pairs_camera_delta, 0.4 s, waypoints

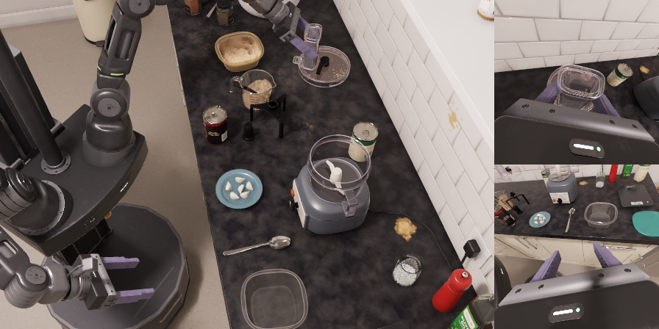R -243 258 1196, 67 10 74, 50 67 -54, 76. L 206 -364 1618, 73 51 45, -21 80 -56, 68. Camera 1325, -1 -58 -81

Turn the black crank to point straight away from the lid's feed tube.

R: position x=+41 y=-91 z=+9 rotation rx=+1.4 ry=+1.2 rz=-0.3 grip=-58 | L: position x=-29 y=+3 z=-91 rotation rx=+0.2 ry=+4.6 rz=+5.9 grip=-10
